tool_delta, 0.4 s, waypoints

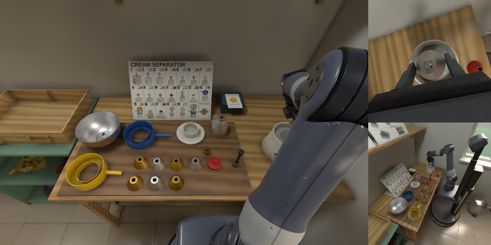R 452 496 437, 49 87 0, -1 0 -100, 66. Base. Head 0 48. Camera 680, 0 74 67, 100 0 0

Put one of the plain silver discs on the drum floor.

R475501544500500500494 E500500
